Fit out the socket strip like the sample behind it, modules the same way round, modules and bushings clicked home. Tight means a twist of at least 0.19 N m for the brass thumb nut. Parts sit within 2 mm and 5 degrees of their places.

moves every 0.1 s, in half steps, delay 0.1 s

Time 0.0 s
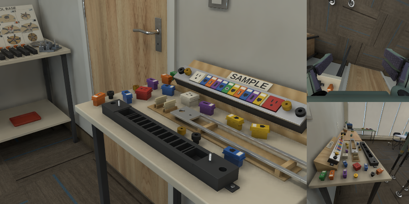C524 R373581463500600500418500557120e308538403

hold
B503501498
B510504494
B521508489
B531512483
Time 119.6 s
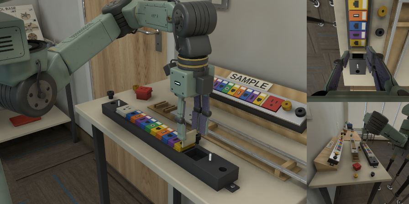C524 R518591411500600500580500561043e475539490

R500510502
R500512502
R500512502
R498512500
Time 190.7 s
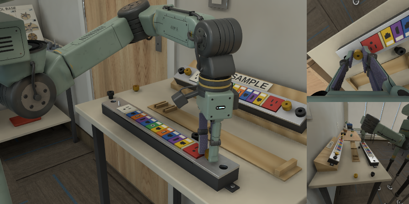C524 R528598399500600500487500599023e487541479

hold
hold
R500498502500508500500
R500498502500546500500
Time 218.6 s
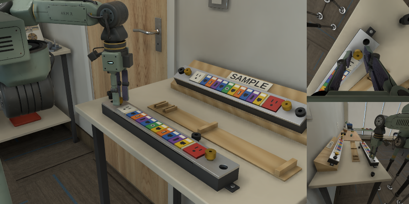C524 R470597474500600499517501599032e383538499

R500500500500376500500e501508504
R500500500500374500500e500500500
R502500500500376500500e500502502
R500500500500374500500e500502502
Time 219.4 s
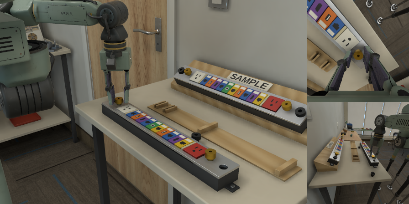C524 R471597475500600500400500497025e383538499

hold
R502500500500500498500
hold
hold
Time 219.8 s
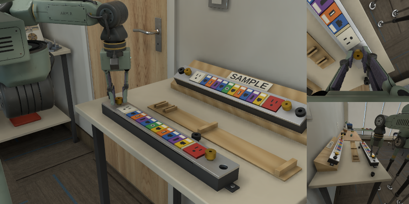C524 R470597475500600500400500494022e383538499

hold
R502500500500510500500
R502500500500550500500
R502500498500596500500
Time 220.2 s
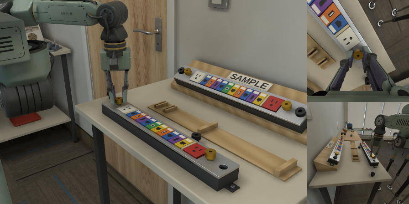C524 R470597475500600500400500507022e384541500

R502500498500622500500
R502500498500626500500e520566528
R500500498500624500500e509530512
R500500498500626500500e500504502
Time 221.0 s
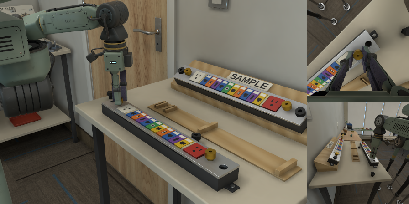C524 R470597474500600500518500598022e387553505

R500500500500624500500e500498500
R500500500500626500500e500492498
R500500500500622500500e500498500
R500500502500622500500e498500500
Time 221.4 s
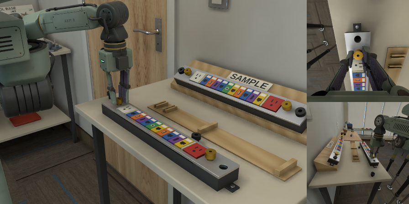C524 R470597474500600500588500548022e387552505

R500500502500626500500e502498500
R500500502500624500500e500504502
R502500502500624498500e498500498
R502500502500626498500e497494497
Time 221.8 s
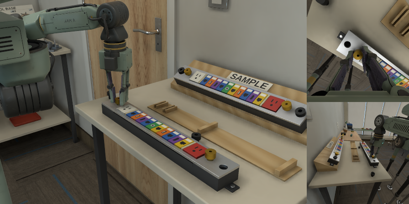C524 R470597474499600500592500462022e387553505

R502500502500626498500e498504500
R502500502500624498500e498504500
R502500502500626498500e505518505
R502500502500618498500
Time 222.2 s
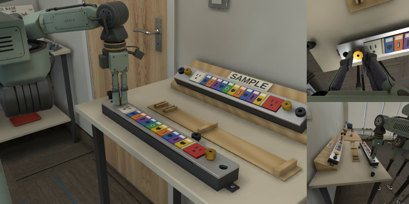C524 R470597475500600500517500401022e387553505

R502500502500576498500e513540512
R502500500500530498500
hold
hold
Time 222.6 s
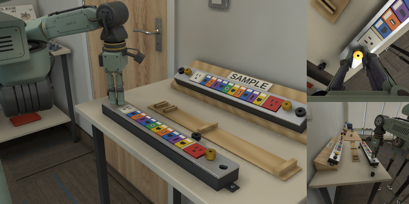C524 R470597475500600500483500402022e389558507

R502500500500500500510
hold
hold
hold
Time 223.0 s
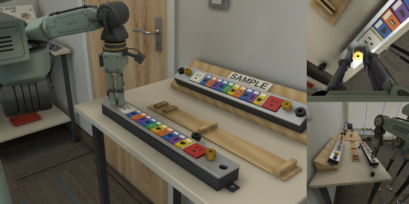C524 R471597475500600500482500402032e389558507

R500500500500490498500
R500500500500450500500e488476492
R500500500500404500500e480446482
R500500500500380500500
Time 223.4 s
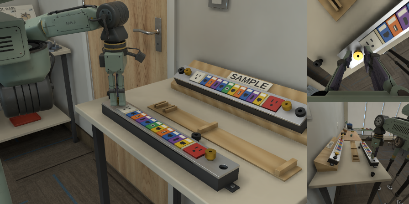C524 R470597475500600500506500400032e388556507

R498500500500378500500e478434472
R498500500500374500500e479430468
R500498500500378498500e487454476
R500500498500376498500e493478487
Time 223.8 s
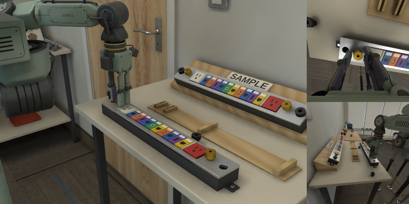C524 R470597475500600501582501442032e384542501

R500500498498376498500e497494495
R500500500498376500500e500504502
R500500500500374500500e500500500
R500500500500378500500e500496498
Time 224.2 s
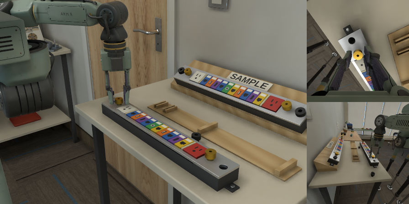C524 R470597474500600500592500539032e383539499

R500500500500376500500e500500500
R502500500500376500500e500502502
R502500500500378500500e500496498
R502500500498376500500e500496498
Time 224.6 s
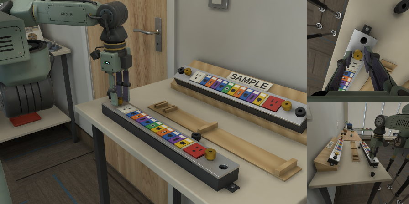C524 R470597474500600500528500596032e383539499

R500500500498376500500e500502500
R500500500500374500500e500496498
R502500500500374500500e500498500
R500500500500374500500e501508504
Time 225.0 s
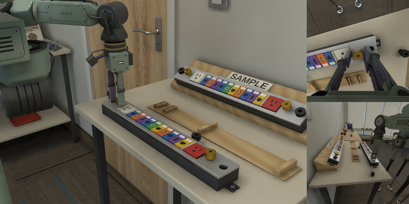C524 R471597474500600500452500588032e383538499

R500500502500376500500e501512506
R500500502500376500500e500498500
R500500500500382500480e498498500
R500500500500428500500
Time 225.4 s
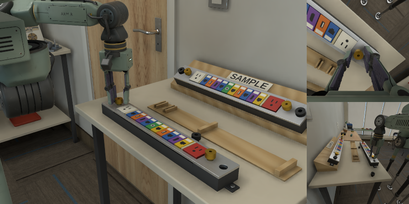C524 R471597475500600500400500508032e383539499

R500500500500470500500
hold
hold
hold
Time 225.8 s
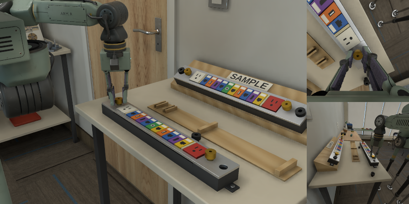C524 R470597474500600500400500494023e383538499

hold
hold
R504500499500510498500
R504500499500550498500
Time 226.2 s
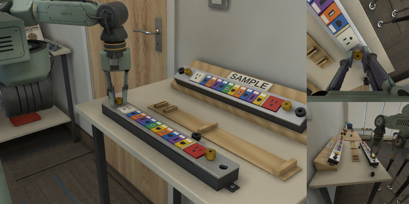C524 R470597474500600500400500495022e383538499

R504500499500596498500
R502500500500620498500
R502500500500628498500e520574528
R502500500500628500500e511534514
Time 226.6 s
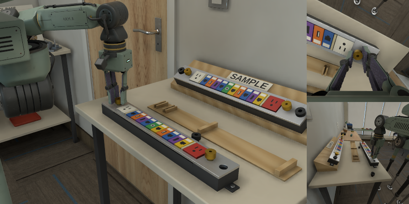C524 R470597474500600500425500566022e386552505

R502500500500628500500e502502502
R502500500500626500500e500504502
R502500500500624500500e500498500
R502500500500628500500e500502502
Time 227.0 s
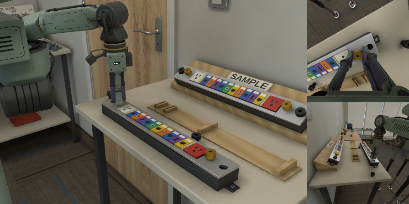C524 R470597475500600500506500600022e387553505

R502500500500626500500e505506503
R500500500500628500500e500500500
R500500500500628500500e497490497
R500500500500624500500e500500500
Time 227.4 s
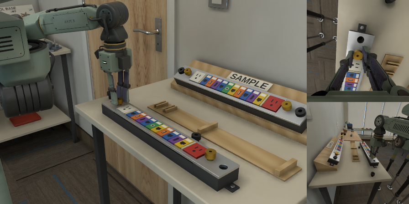C524 R470597475500600500575500566022e387553505

R500500500500622500500e500498500
R500500500500626500500e500500500
R500500500500626500500e500504502
R500500502500624500500e500500500
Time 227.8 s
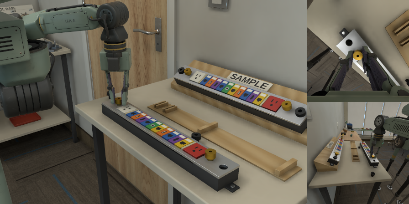C524 R470598474500600500598500482022e387552505

R500500502500624500500e498494498
R500500502500626500500e502504502
R502500502500626500500e500502502
R502500502500624500500e506516507
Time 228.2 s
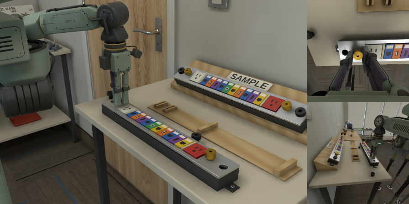C524 R470598474500600500548500412022e387553505

R502500502500618500500e511532512
R502500502500574498500
R502500502500528498500
hold
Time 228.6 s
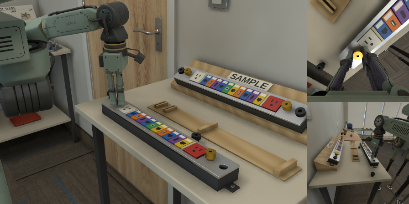C524 R470598474500600500483500401022e389558507

hold
R502500502500498500510
hold
hold
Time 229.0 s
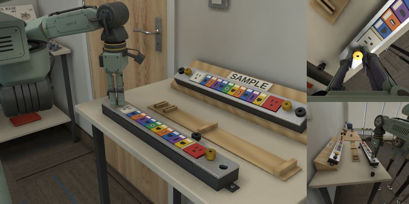C524 R471598475500600500483500401027e389558507

R500500500500500498500
R500500500500492498500
R500500500500450500500
R498500500500404500500e484448481
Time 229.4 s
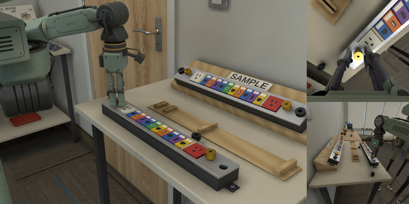C524 R471598475500600500488500401032e389558507

R498498498500380500500e476432474
R498498498500376500500e478432472
R500500500500376500500e483430469
R500500500500374500500e485450477
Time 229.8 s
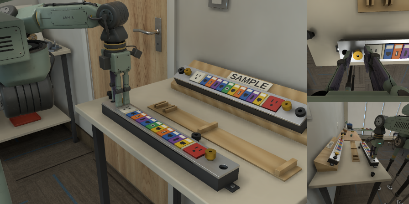C524 R470598475500600500575501434032e384542501

R500500500500376500500e496476489
R500500500498376498500e499498496
R500500500500376498500e498506500
R500500498500378500500e498500500
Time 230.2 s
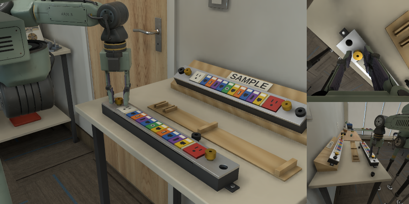C524 R470598475500600500598500518032e383540499

R500500498500378500500e500494498
R502500500498374500500e500500500
R502500500500374500500e500502502
R502500500500374500500e500496498
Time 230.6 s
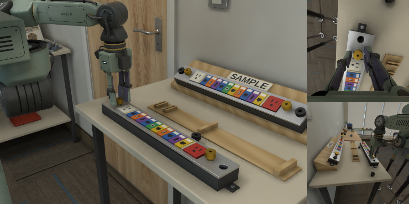C524 R470598474500600499558500582032e383539499

R500500500500376500500e500498498
R500500500498374500500e498502500
R500500502498374500500e500496498
R500500500500376500500e500496498
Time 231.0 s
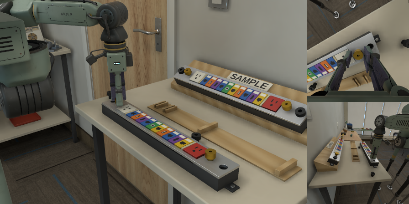C524 R471598474500600499473501596032e383539499

R500500500500374500500e502504502
R502500500500378500500e501510506
R502500502500376500500e500502502
R500500502500384500480e500504502
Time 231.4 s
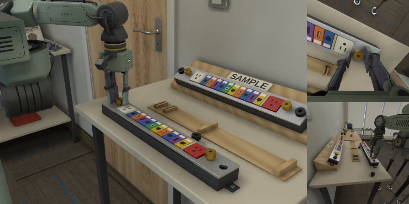C524 R471598474501600500404500527032e384539499

R500498500500426500500
R500500500
R500500500500496500500
hold
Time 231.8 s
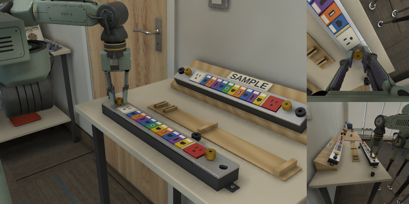C524 R470597474500600500400500494023e383539499

hold
hold
hold
R502500502500510498500
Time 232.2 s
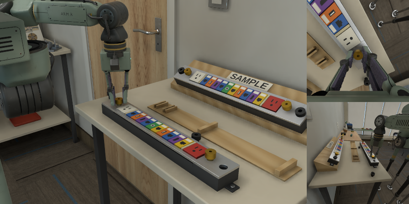C524 R470597474500600500400500494022e383539499

R502500500500550498500
R502500500500596500500
R502500500500620500500
R502500500500626498500e518568527
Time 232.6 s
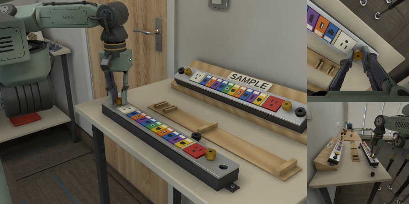C524 R470597474500600500412500548022e386549504

R502500500500628498500e509534512
R502500500500626498500e500508502
R502500500500626498500e500504500
R502500500500626498500e498500498
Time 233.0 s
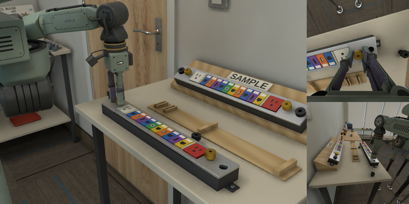C524 R470598474500600500471500596022e387553505

R502500500500630498500e500502500
R502500502500628500500e499508504
R502500502500626500500e500502502
R502500502500626500500e496494499
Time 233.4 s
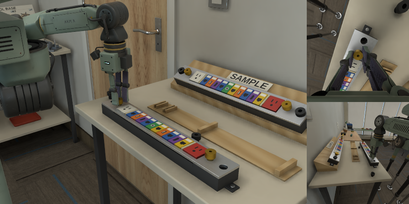C524 R470598474500600500558500581022e387553505

R502500502500626500500e498498500
R502500502500626500500e498498500
R502500502500628500500e500502502
R502500502500628500500e502502502
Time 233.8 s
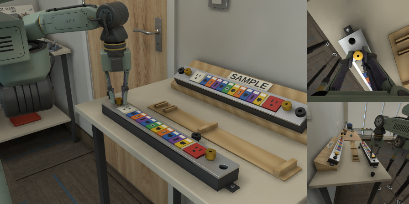C524 R470598475500600500600500506022e387553505

R502500502500628500500e500498500
R502500502500626500500e500492498
R502500502500624500500e502502502
R502500502500628500500e502502502
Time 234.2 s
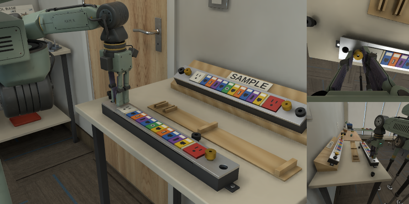C524 R470598475500600500558500419022e387553505

R502500500500626500500e504518507
R502500500500620500500e513538514
R502500500500578500500
R502500500500530500500
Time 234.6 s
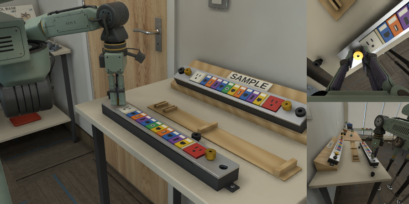C524 R470598475500600500487500401022e389558507

hold
hold
R500500502500518500500
R500500502500532500500e503512503
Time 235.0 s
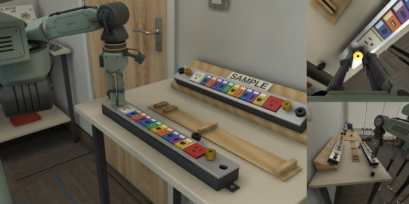C524 R470598475500600500483500401022e389558507

R500500502500526500500
hold
hold
R500500502502502500516
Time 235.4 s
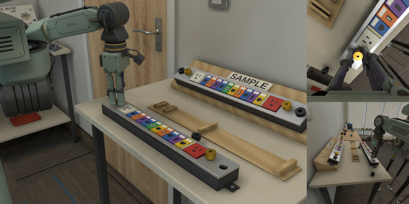C524 R471598474500600500470500404022e390560508

hold
hold
R500500500500502500500
hold
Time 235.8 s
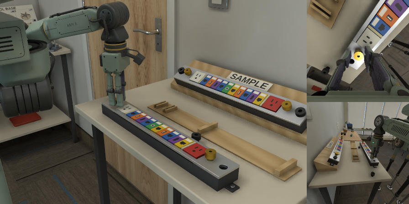C524 R471598475500600501470501405038e390560508

hold
hold
R500490500
R498478502500498500500
R495470513500486500497
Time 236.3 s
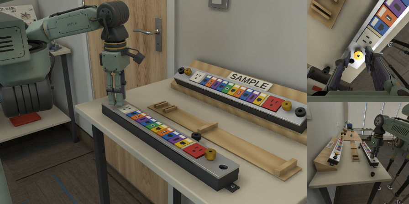C524 R471595475500600500470500405038e390559508

R490470529500470500500e475478487
R483482555500444500500e459478478
R478492578500420500500e443480471
R469500596500398500500e437474462
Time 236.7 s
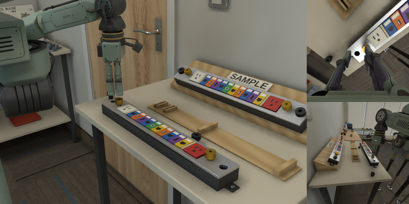C524 R468591483500600500498500400035e385555505

R467502605500388500500e434442449
R468508601500394500500e449444454
R474516587502412500500e467466468
R481524563502436500500e480490484
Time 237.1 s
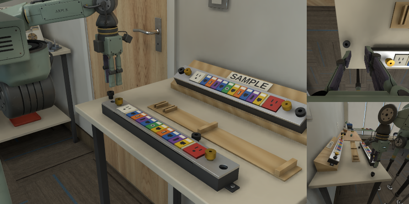C524 R461592504500600499568500426035e373547496

R489524537502462500500e488500492
R495516515502480500500
hold
R500502500500500500500
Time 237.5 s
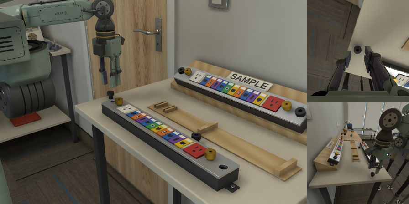C524 R459596511500600500584500446035e371546494

hold
hold
R500508500
R500516500
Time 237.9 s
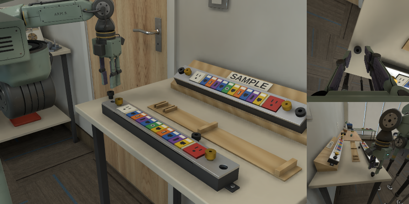C524 R459597511500600500584500446035e371546494

R500526502
R500530502
R500528500
R500522498e498506500
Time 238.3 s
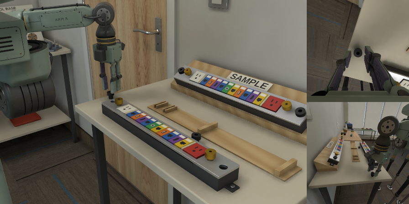C524 R459602511500600500584500446035e370549495

R500514500e498500498
R500508500500500500477
R500504500
R500502500
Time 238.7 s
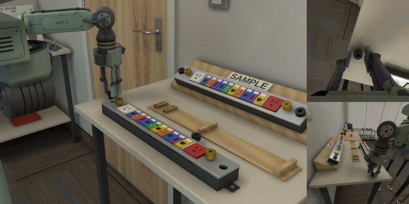C524 R459605511500600500584500446030e370550495

hold
hold
hold
hold
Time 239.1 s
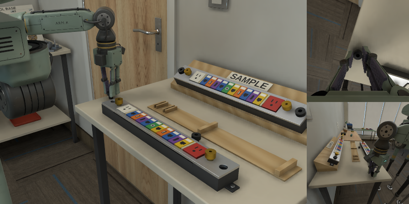C524 R459605511500600500584500446022e370550495

hold
R500498498500498500500
R502490491500490500500
R504476479500476500500
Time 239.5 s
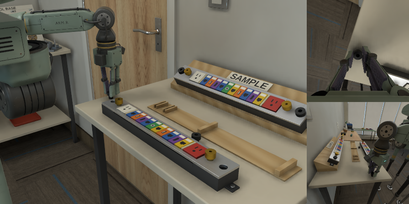C524 R459604510500600500586500448022e370549495

R508454460500450500500e503454487
R512438440500428500500e503430477
R515444425500412500500e509424474
R515456417498400500500e511452485
